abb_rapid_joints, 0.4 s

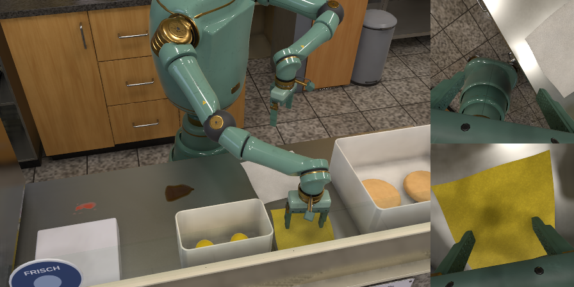R joints 64 27 -46 44 84 -104 94, 601 -356 28, -1 0 -100, -82 -57 1, 88. L joints 90 9 -101 108 109 -97 130, 351 -24 113, 0 -1 -100, 1 -100 1, 110. Torso joints 336. Camera 849 -1203 1082, -41 63 -66, 84 54 -1
T_ROB_R: MoveAbsJ [64.0,27.2,-46.3,43.6,83.9,-104.0,94.2], vmax, fine, tool0;
T_ROB_R: g_MoveTo 88.0;
T_ROB_L: MoveAbsJ [89.9,8.9,-100.7,107.7,108.8,-96.6,129.9], vmax, fine, tool0;
T_ROB_L: g_MoveTo 110.0;
Set_torso [336.1];

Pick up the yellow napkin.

T_ROB_R: MoveAbsJ [63.7,26.8,-46.4,42.7,83.1,-102.6,93.1], vmax, fine, tool0;
